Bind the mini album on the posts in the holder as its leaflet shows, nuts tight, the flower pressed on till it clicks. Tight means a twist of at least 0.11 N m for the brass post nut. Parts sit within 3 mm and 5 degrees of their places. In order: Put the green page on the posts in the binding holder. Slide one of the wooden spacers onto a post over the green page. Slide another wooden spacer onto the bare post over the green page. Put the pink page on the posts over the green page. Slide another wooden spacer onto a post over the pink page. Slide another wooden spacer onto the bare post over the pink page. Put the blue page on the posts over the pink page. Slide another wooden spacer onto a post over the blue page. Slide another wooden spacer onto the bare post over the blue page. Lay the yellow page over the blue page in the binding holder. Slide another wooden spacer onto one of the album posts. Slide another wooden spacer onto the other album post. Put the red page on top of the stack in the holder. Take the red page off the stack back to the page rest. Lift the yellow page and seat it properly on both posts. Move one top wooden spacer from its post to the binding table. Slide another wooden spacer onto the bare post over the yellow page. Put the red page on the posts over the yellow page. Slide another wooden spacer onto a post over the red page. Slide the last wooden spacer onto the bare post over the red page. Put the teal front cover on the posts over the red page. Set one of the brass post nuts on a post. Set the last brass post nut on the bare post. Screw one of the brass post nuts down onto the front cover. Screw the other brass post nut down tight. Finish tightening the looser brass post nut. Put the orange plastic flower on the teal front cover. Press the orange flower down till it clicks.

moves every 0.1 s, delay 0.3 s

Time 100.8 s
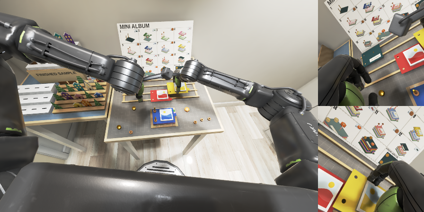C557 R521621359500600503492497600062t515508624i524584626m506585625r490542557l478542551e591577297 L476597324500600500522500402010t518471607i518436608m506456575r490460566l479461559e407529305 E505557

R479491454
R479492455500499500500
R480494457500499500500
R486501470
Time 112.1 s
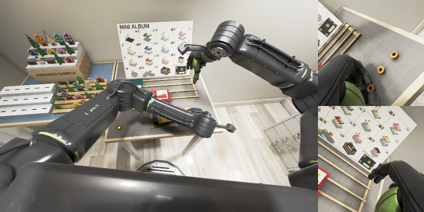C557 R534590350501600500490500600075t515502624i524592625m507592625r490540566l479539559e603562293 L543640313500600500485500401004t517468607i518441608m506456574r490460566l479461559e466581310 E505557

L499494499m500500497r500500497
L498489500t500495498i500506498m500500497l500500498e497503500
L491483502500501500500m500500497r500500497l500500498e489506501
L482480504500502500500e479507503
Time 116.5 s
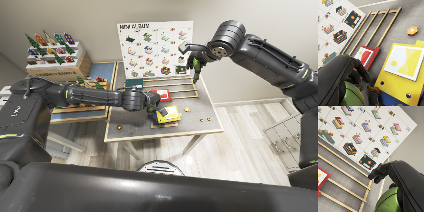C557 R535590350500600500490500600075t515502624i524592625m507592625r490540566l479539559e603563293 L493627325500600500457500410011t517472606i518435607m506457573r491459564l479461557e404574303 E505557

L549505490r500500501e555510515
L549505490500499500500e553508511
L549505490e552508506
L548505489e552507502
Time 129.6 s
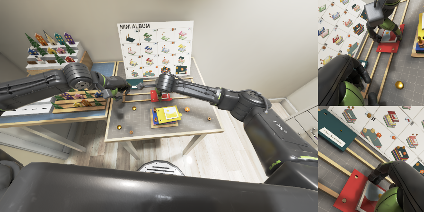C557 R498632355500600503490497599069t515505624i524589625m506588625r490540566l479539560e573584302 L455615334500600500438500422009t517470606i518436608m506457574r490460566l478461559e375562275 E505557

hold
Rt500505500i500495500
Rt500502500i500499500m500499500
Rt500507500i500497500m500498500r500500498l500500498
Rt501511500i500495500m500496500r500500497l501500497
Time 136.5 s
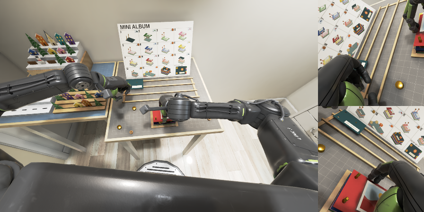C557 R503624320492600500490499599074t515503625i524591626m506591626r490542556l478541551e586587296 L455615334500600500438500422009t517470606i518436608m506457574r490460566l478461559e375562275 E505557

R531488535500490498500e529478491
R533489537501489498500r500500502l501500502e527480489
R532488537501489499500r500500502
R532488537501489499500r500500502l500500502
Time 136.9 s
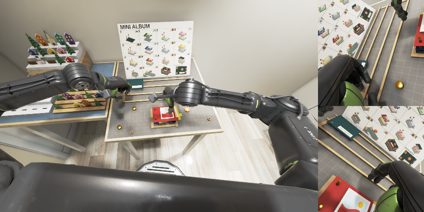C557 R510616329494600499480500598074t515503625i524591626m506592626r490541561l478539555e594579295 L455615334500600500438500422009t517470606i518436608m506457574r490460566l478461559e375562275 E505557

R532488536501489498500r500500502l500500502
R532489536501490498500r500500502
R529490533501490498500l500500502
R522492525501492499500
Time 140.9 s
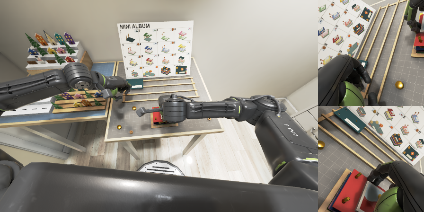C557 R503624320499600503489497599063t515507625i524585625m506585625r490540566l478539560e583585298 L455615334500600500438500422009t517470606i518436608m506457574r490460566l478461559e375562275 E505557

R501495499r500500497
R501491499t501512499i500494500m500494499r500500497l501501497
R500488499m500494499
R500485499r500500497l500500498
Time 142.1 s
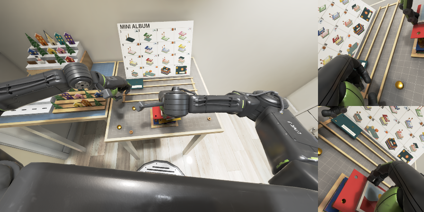C557 R503616320499600502489498599062t515508624i524584626m506584625r491541557l479541552e582581300 L455615334500600500438500422009t517470606i518436608m506457574r490460566l478461559e375562275 E505557

R497499545r500501499l500500499e495489506
R496500551501500500500e492492506
R496503551e488495506
R498517543e488502503
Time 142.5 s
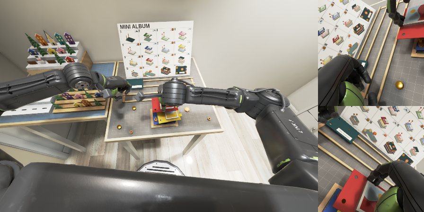C557 R502615331500600502489498599062t515508624i524584626m506584625r490542556l478542551e582579301 L455615334500600500438500422009t517470606i518436608m506457574r490460566l478461559e375562275 E505557

R499530532
R500531518
R500524508
R500517501
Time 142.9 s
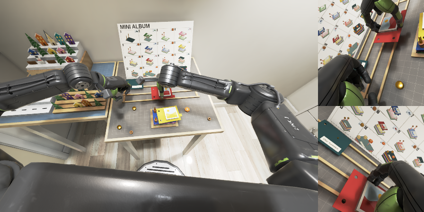C557 R500619350500600502489498599062t515508624i524584626m506584625r490542556l478542551e577578303 L455615334500600500438500422009t517470606i518436608m506457574r490460566l478461559e375562275 E505557

R501511499t501509500i500496500m500496500
R501506499t500503500i500499500m500499500
Rt500499500i500501500m500501500
Rt500497500i500503500m500503500
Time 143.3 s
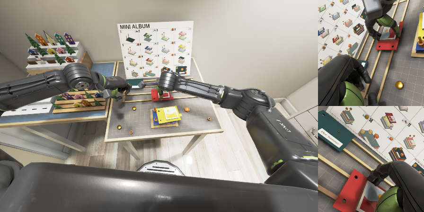C557 R500631356500600503489497599062t515508624i524584626m506584625r490542556l478542551e575583302 L455615334500600500438500422009t517470606i518436608m506457574r490460566l478461559e375562275 E505557

Rt500495500i500505500m500505500
Rt500496500r500500501l500500501
Rt500498500m500503500r500500503l500499504
Rr500499504l501497504
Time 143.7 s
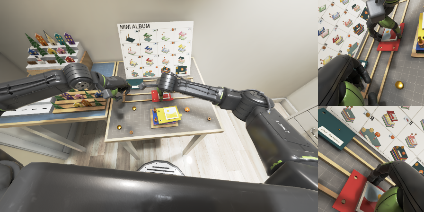C557 R500632356500600503489497599066t515506624i524586626m506586625r490542556l478542551e575584301 L455615334500600500438500422009t517470606i518436608m506457574r490460566l478461559e375562275 E505557

R501497499t500501500m500499500r500498509l501498508
R501490498t500506500i499498500m500497500r500498506l501499505
R502480496t500501500i500501500m500499500r500499505l500500504
R505471485500499500500t500505500i500498500m500498500r500500501l500500501e509486503
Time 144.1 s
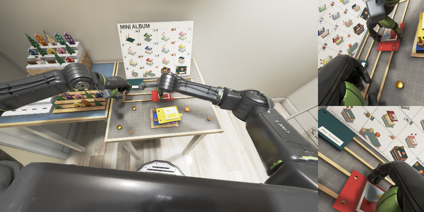C557 R500632356500600503489497599072t515503624i524589626m506590625r490542560l478539555e575584301 L455615334500600500438500422009t517470606i518436608m506457574r490460566l478461559e375562275 E505557

R508468471500498500500t500499500i500499500m500501500r500500501
R511478458500497500500i500499500
R514491449499495500500m500501500
R515498446499494499500e523504488
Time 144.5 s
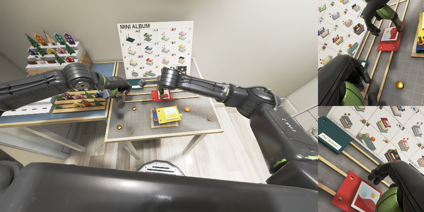C557 R501622351500600503488497599067t515507624i524588626m506588625r490540566l478539560e577580302 L455615334500600500438500422009t517470606i518436608m506457574r490460566l478461559e375562274 E505557

R513501448499495499500e519502490
R509503460
R505504473
R502503486499500500500
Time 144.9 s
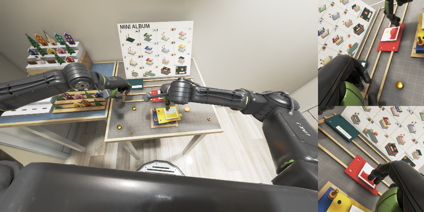C557 R506619330500600504481496598068t515505624i524588626m506589625r490540566l478539560e587580299 L455615334500600500438500422009t517470606i518436608m506457574r490460566l478461559e375562275 E505557

hold
hold
hold
R501506499
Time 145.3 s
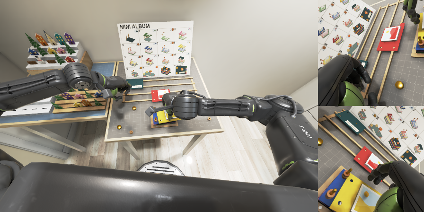C557 R508620321500600503479497598068t515505624i524588626m506589625r490540566l478539560e590582296 L455615334500600500438500422009t517470606i518436608m506457574r490460566l478461559e375562275 E505557

R502514499
R502515499
R501512499
R501507499
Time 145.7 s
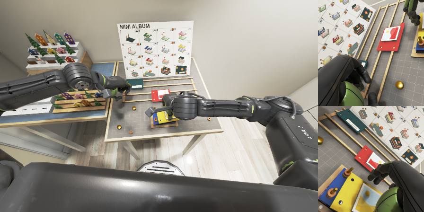C557 R509622321500600503479497598068t515505624i524588626m506589625r490540566l478539560e590582296 L455615334500600500438500422009t517470606i518436608m506457574r490460566l478461559e375562275 E505557

hold
hold
Rt500505500i500496500m500495500
hold
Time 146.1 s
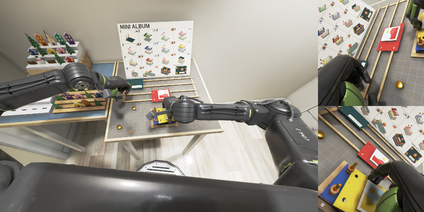C557 R509627321500600503479497598068t515505624i524588626m506589625r490540566l478539560e591585294 L455615334500600500438500422009t517470606i518436608m506457574r490460566l478461559e375562275 E505557

Ri500496500m500495500
Rt500502500i500499500m500499500
Rt500506500i500498500m500498500r500500498l501500498
Rt501511500i499496500m500496500r500500497
Ri499495500m500495500r500500497l501500497
R501499499t501512499i499494500m500493499r500500497
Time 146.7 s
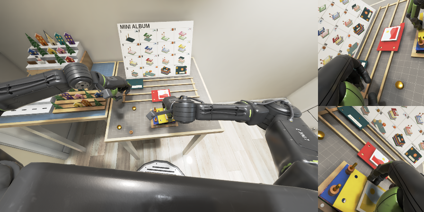C557 R509627321500600503479497598063t515508624i524586626m506586625r490540566l478539560e591585294 L455615334500600500438500422009t517470606i518436608m506457574r490460566l478461559e375562275 E505557

R501497499r500500497l501500497
R502497499r500500497
R504497500r500500497l500500498
R506498500i500494500r500501497l500500498
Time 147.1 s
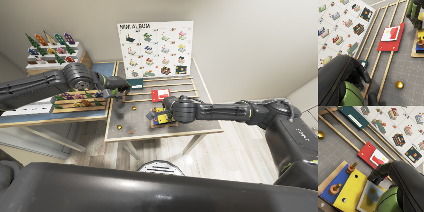C557 R509627321500600503479497598062t515509625i524586626m506586625r490540562l479539557e591585294 L455615334500600500438500422009t517470606i518436608m506457574r490460566l478461559e375562275 E505557

R508497500
R509493501l500501498
R510489502r499501498 L502499499t500503500i500498500
R516486503500499500500 L507499497500499500500
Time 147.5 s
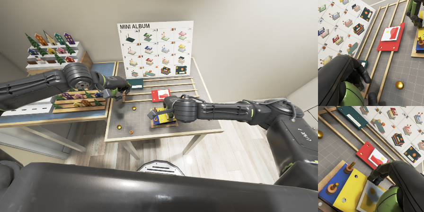C557 R510626321500600503479497598062t515509624i524585626m507585625r491540559l479539554e592584294 L455615334500600500438500422009t517470606i518436608m506457574r490460566l478461559e375562275 E505557

R524485505e525484490 L516500495500498500500
R534487507499498500500r500502499l500501499e533482482 L530501492500495500500
R541489510498497500500e537481475 L541503489500493500500
R542491511498496500500e535482472 L547504488500492500500
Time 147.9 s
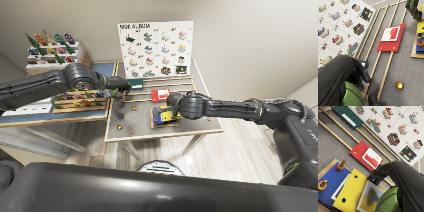C557 R515622322500600503479497598062t515509624i524585626m507585625r490541557l479540552e597581292 L456615334500600500438500421012t517472606i518434608m506457574r490460566l478461559e376562275 E505557

R538491510499496500500e530483473 L548503487500492500500
R528493507 L546503487501491500500
R518495504500499500500 L542504488501491500500
R508497502 L530505491500494500500
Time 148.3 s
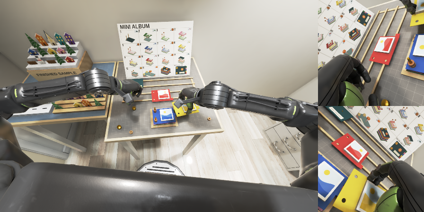C557 R531617327500600501474499597062t515509624i524585626m507585625r490543556l478541551e612573282 L472616330500600500446500416013t517473606i518434608m506457574r490460566l478461559e385568288 E505557

L518504495
R499499499 L507502497
hold
hold
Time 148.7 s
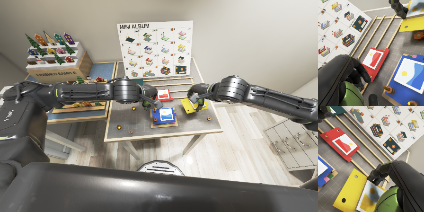C557 R540615329500600500472500596062t515509624i524585626m507585625r490543556l478541551e617569276 L490618326500600500456500410013t517473606i518434608m506457574r490460566l478461559e401576301 E505557

L500499499
hold
hold
L499499500
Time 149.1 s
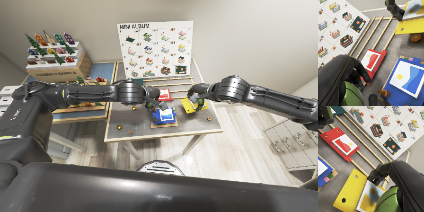C557 R540615329500600500472500596062t515509624i524585626m507585625r490543556l478541551e618569276 L492619326500600500456500410013t517473606i518434608m506457574r490460566l478461559e403577302 E505557

R499499499
L499499500
R499499499
hold
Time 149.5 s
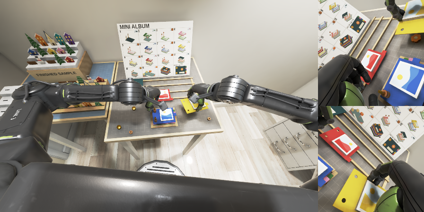C557 R540615329500600500472500596062t515509624i524585626m507585625r490543556l478541551e618570276 L492619326500600500456500410013t517473606i518434608m506457574r490460566l478461559e403577302 E505557

hold
L500507497
L500515496e501505498
L500521497
L500523498500500501500
L500519498
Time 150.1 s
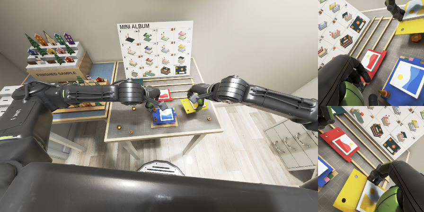C557 R540615329500600500472500596062t515509624i524585626m507585625r490543556l478541551e618570276 L492620326500600500456500410013t517473606i518434608m506457574r490460566l478461559e403577302 E505557

L499512499
hold
L500501499
L500499499
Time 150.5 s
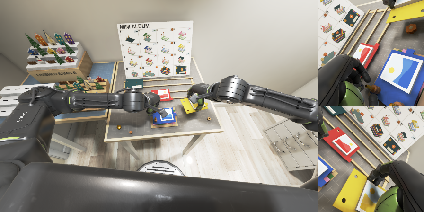C557 R540615329500600500472500596062t515509624i524585626m507585625r490543556l478541551e618570276 L492629325499600500456500410013t517473606i518434608m506457574r490460566l478461559e404581300 E505557

Lt500495500i500505500
hold
Li500505500
Lt500498500i501505500
Li501505500
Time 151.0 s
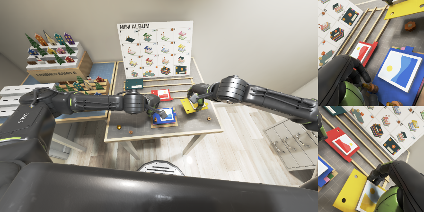C557 R540615329500600500472500596062t515509624i524585626m507585625r490543556l478541551e618570276 L492632325499600500456500410013t517473606i518434608m506457574r490460566l478461559e404582300 E505557

Lt500498500i500500499
Lt500497500i500499499
Lt500496500
Lt500500499i500503499
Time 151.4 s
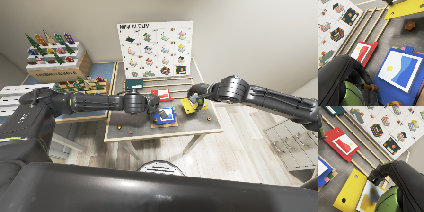C557 R540615329500600500472500596062t515509624i524585626m507585625r490543556l478541551e618570276 L492631325499600500456500410004t517468606i518440608m506457574r490460566l478461559e404582300 E505557

Lt501499498i501506498m500500498r500500498l501500498
Lt501497497i501508497m500500497r500500497
Lt501496498m500500497r500500497l501500497
L500497499t500495498m500500497r500500497
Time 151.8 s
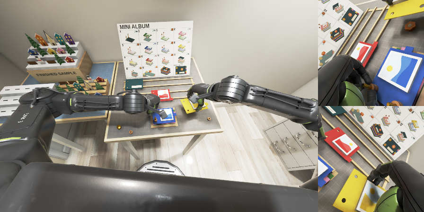C557 R540615329500600500472500596062t515509624i524585626m507585625r490543556l478541551e618570276 L492631325499600500456500410002t517465606i518439608m506457574r490460566l478461559e404582300 E505557

L500494499m500500497r500500497l500500498
L500490499m500500497r500500497l500500498
L499488499m500500497r500500497l500499498
L499486499
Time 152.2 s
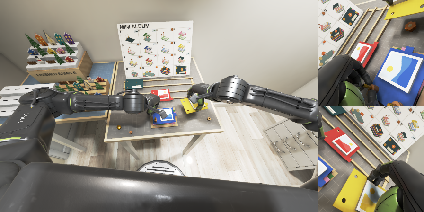C557 R540615329500600500472500596062t515509624i524585626m507585625r490543556l478541551e618570276 L492631325499600500456500410002t518466606i518441608m507457570r490460562l479460556e404582300 E505557

L500484499m500500497r500499497l500499498
L496483500
L488484501
L476491504m500499498r499499499l500499498e476487489
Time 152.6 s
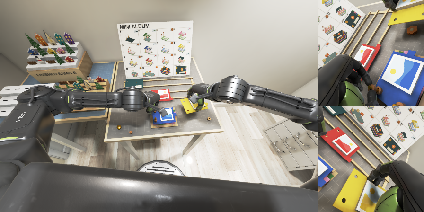C557 R540615329500600500472500596062t515509624i524585626m507585625r490543556l478541551e618570276 L492627325499600500456500410002t518466606i518441608m507456567r490460559l479460554e404580301 E505557

L464503507e466489478
L466518506e470499475
L480533503m500499499r500498499e485510482
L493536501e496514490
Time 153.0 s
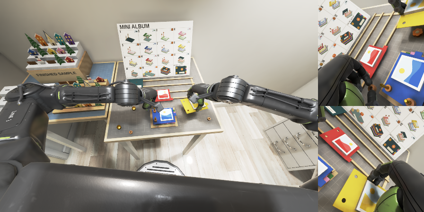C557 R539615329500600500472500596062t515509624i524585626m507585625r490543556l478541551e617570276 L486621326499600500456500410002t518466606i518441608m507456564r490459557l478459552e398576299 E505557

L499526500e500511495
L501514499
L500505498
hold
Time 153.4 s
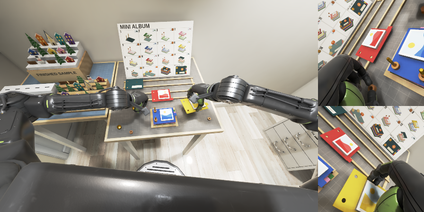C557 R540615329500600500472500596062t515509624i524585626m507585625r490543556l478541551e618570276 L477633328499600500456500410003t518466606i518441608m507455563r490457556l478458551e391578291 E505557

hold
hold
L500503500
L500506500
